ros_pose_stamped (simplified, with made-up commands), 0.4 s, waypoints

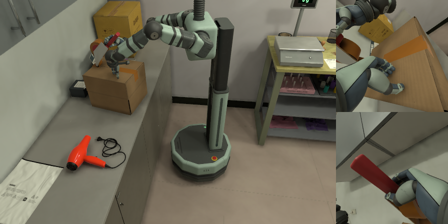R 604 15 1228, 45 89 0, 72 -36 59, 15, tips 5 25 103, 18 50 105, 3 53 105, -11 56 101. L 574 115 1066, 0 0 -100, -14 99 0, 39, tips 13 -14 105, 17 -66 105, 4 -65 105, -10 -66 102. Base. Camera 350 1501 1895, -4 -76 -64, -99 9 -4
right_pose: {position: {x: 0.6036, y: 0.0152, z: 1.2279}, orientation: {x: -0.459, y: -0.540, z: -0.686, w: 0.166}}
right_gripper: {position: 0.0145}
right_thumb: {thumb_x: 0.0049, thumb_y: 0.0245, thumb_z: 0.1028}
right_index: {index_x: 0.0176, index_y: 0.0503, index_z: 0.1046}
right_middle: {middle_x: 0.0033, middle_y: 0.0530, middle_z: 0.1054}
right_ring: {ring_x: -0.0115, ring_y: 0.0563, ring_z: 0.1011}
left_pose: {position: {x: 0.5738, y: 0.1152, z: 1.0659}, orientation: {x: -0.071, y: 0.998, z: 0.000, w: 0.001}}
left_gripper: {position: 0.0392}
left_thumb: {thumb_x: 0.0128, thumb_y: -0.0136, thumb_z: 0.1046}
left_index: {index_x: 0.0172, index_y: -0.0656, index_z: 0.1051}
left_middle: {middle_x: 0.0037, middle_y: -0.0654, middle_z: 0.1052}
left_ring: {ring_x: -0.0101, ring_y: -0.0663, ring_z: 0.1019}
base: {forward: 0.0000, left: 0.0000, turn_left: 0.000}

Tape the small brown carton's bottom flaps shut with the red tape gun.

right_pose: {position: {x: 0.5729, y: 0.0319, z: 1.2266}, orientation: {x: -0.462, y: -0.538, z: -0.685, w: 0.171}}
right_gripper: {position: 0.0000}
right_thumb: {thumb_x: 0.0260, thumb_y: 0.0707, thumb_z: 0.0697}
right_index: {index_x: 0.0165, index_y: 0.0278, index_z: 0.0931}
right_middle: {middle_x: 0.0043, middle_y: 0.0337, middle_z: 0.0949}
right_ring: {ring_x: -0.0107, ring_y: 0.0484, ring_z: 0.0989}
left_pose: {position: {x: 0.5721, y: 0.1172, z: 1.0563}, orientation: {x: -0.071, y: 0.997, z: 0.000, w: -0.005}}
left_gripper: {position: 0.0439}
left_thumb: {thumb_x: 0.0128, thumb_y: -0.0101, thumb_z: 0.1045}
left_index: {index_x: 0.0182, index_y: -0.0655, index_z: 0.1051}
left_middle: {middle_x: 0.0030, middle_y: -0.0667, middle_z: 0.1061}
left_ring: {ring_x: -0.0102, ring_y: -0.0667, ring_z: 0.1019}
base: {forward: 0.0000, left: 0.0001, turn_left: 0.000}
